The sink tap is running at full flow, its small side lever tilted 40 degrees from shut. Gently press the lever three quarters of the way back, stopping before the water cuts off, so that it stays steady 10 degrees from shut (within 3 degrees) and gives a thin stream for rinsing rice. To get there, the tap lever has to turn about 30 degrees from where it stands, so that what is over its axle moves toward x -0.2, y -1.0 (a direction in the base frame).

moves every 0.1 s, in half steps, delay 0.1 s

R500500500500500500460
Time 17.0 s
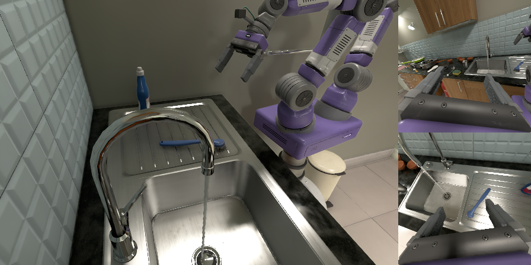C534 R522559413448573456436501577094e627513450 L675540401427507433440540569094e690511506

R495504493500500500460
R487512480498500499460
R479520465497500496500
R470528452497502496500
R459536438496502498460
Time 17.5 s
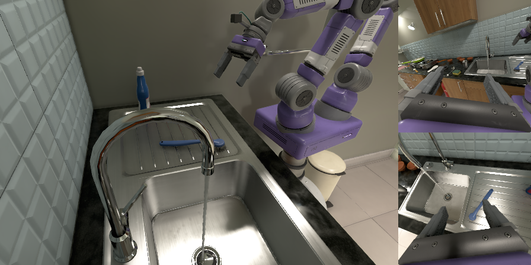C534 R518562408449573455436503577074e623511449 L675540402427507433440540569094e690511506

R452544425495502496460
R447548417494502495460
R446550414494502495462
R446548414494504495500
R445548416494504495500
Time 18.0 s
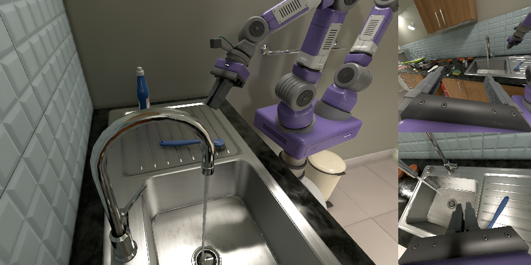C534 R505575386452574453438509578002e601505442 L675540402427507433440540569094e690511506

R445548416495502497500
R445548416495502497500
R445548416494502495500
R445548416494502495500
R457536433495502497500
